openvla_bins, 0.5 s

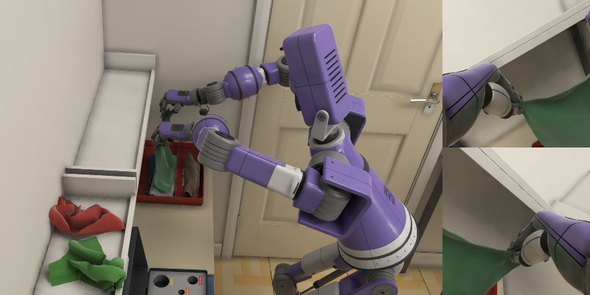R -211 -125 1944, -50 58 64, -83 -52 -18, 0, tips 14 40 125, 24 49 125, 5 50 127, -10 43 56. L -213 -12 1782, -51 57 65, 84 48 25, 0, tips 14 -41 125, 25 -48 125, 6 -49 126, -10 -43 56. Base. Camera 1305, 9 -80 -59

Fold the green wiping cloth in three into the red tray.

114 136 134 129 122 136 0 128 128 128 128 128 128 128 128 128 128 128 128 115 135 133 129 122 136 0 128 128 128 128 128 128 128 128 128 128 128 128 128 128 128
